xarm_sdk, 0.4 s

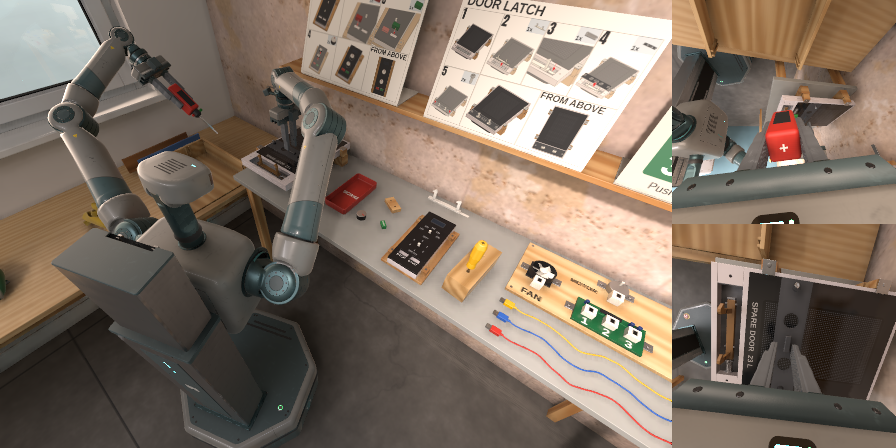R 655 19 976, 1 2 -100, 93 -36 0, 26. L 568 397 1134, -1 -70 -71, 100 -2 0, 42. Base. Camera -307 -513 1654, 65 23 -72, 33 -94 0
right.set_servo_cartesian([655.5, 19.4, 976.1, 179.8, -1.4, 69.1])
right.set_gripper_position(171)
left.set_servo_cartesian([567.9, 396.8, 1133.9, 179.8, 44.8, 88.7])
left.set_gripper_position(277)
base.move(0.0, 0.0, 0.0)

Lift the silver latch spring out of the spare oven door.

right.set_servo_cartesian([567.6, 2.0, 1008.7, 179.8, -16.8, 69.1])
right.set_gripper_position(120)
left.set_servo_cartesian([567.0, 395.9, 1135.5, 179.8, 44.9, 88.8])
left.set_gripper_position(211)
base.move(-0.1, -0.1, 0.0)
